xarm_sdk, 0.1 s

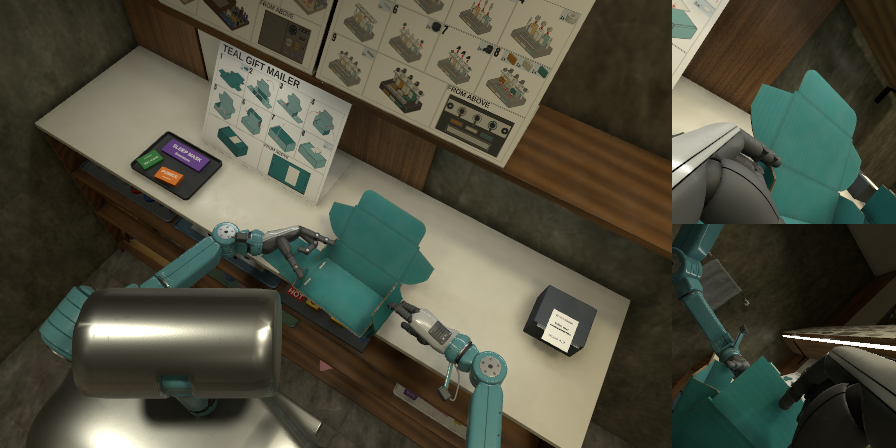R 473 -130 893, 21 68 -70, 7 70 71, 30, tips 15 16 124, 15 78 126, 6 44 74. L 504 114 871, -10 -99 -11, -99 10 1, 72, tips 16 13 123, 16 -105 124, 6 -44 74. Base. Camera 17 -193 1945, 47 25 -85, 53 -84 5
right.set_servo_cartesian([473.1, -129.7, 893.3, 134.8, 6.0, 168.4])
right.set_gripper_position(268)
right.move_thumb(15.1, 15.7, 124.4)
right.move_index(15.1, 78.3, 125.5)
right.move_middle(6.2, 43.7, 74.4)
left.set_servo_cartesian([503.6, 113.6, 870.7, 173.1, -83.4, -89.0])
left.set_gripper_position(635)
left.move_thumb(16.2, 12.6, 123.0)
left.move_index(16.2, -104.6, 124.2)
left.move_middle(6.0, -43.7, 74.1)
base.move(0.0, 0.0, 0.0)

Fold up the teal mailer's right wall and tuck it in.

right.set_servo_cartesian([473.2, -129.6, 893.2, 134.8, 5.9, 168.4])
right.set_gripper_position(273)
right.move_thumb(15.2, 15.5, 124.4)
right.move_index(15.8, 78.9, 126.3)
right.move_middle(6.2, 43.2, 74.4)
left.set_servo_cartesian([502.9, 114.4, 864.7, 172.3, -83.2, -88.3])
left.set_gripper_position(636)
left.move_thumb(15.4, 12.6, 123.1)
left.move_index(15.3, -106.1, 124.3)
left.move_middle(6.1, -43.7, 74.0)
base.move(0.0, -0.1, 0.0)
